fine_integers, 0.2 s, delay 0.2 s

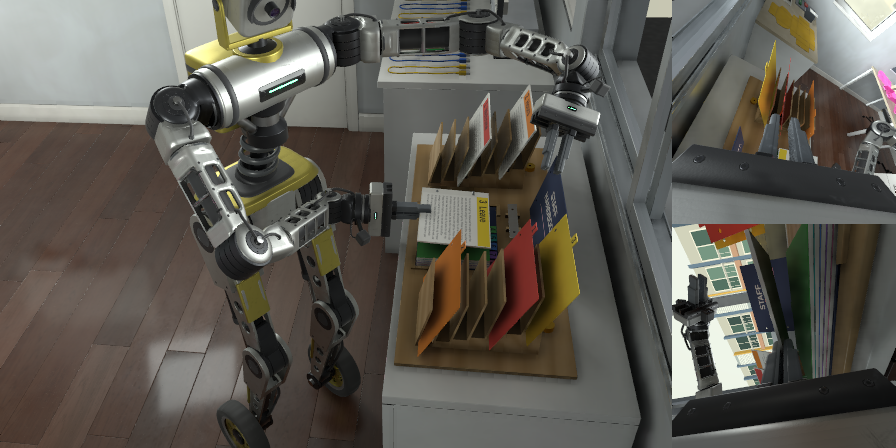R 360 159 946, 70 71 -6, 1 -10 -100, 3. L 602 230 1142, 33 -75 -57, -74 -58 34, 14. Base. Camera 1175 -778 1894, -60 51 -62, 67 74 -5
36005,15883,94592,-15708,5811,-6515,271,60239,22958,114155,21617,-8224,8526,1397,0,0,0

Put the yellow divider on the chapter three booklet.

36004,15880,94625,-15688,5791,-6521,0,68218,18720,113495,21230,-8104,10325,1397,0,0,3
